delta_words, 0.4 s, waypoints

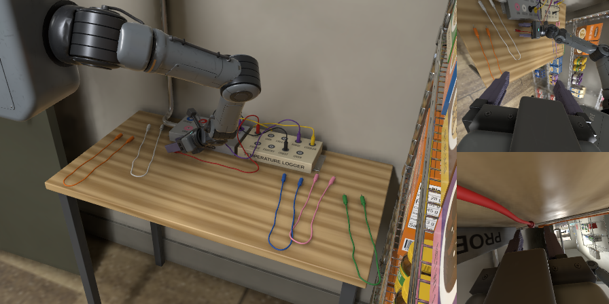R -191 813 1304, -73 50 47, -55 0 -84, 45. L -492 472 1290, 68 68 -26, 48 -69 -55, 94. Base. Camera 844, 0 54 84, 100 0 0

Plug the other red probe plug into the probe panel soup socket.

R down 13 tipaway 0 close 22 L right 0 B500500500
